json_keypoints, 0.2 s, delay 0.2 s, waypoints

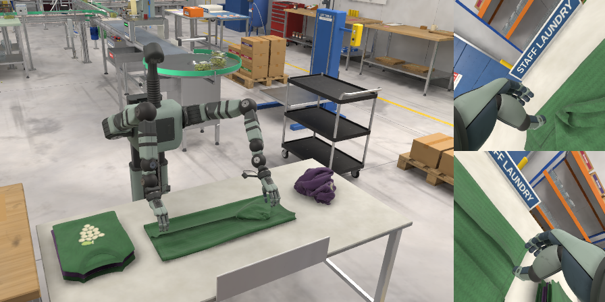R 556 -157 888, 14 -2 -99, 99 1 14, 41, tips 13 12 104, 18 66 105, 4 66 105, -10 66 102. L 622 339 900, 16 1 -99, -99 0 -16, 41, tips 12 -13 104, 17 -66 105, 3 -66 105, -11 -66 102. Base. Camera 1923 -625 1925, -79 44 -43, 48 88 2
{"right": {"points": [539.3, -155.5, 1006.7, 525.9, -157.7, 883.7, 586.0, -156.9, 892.1], "thumb": [12.6, 12.4, 104.3], "index": [17.7, 65.6, 105.5], "middle": [3.7, 65.7, 105.3], "ring": [-10.2, 66.4, 102.1]}, "left": {"points": [602.1, 337.3, 1018.5, 592.0, 339.0, 895.2, 651.7, 338.7, 905.2], "thumb": [12.4, -12.6, 104.4], "index": [17.4, -65.5, 105.3], "middle": [3.4, -66.0, 105.1], "ring": [-10.5, -66.2, 102.2]}, "base": [0.0, 0.0, 0.000]}

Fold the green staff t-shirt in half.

{"right": {"points": [525.4, -159.4, 1009.3, 509.1, -165.5, 886.7, 568.6, -154.2, 893.4], "thumb": [12.8, 12.1, 104.0], "index": [17.8, 65.5, 105.5], "middle": [3.7, 66.4, 105.2], "ring": [-10.1, 66.4, 102.0]}, "left": {"points": [607.2, 272.9, 1021.6, 593.7, 278.7, 898.7, 652.7, 266.9, 906.7], "thumb": [12.5, -11.9, 104.3], "index": [18.2, -65.8, 105.7], "middle": [3.6, -66.6, 105.2], "ring": [-10.9, -65.8, 102.8]}, "base": [0.3, -0.2, 0.000]}
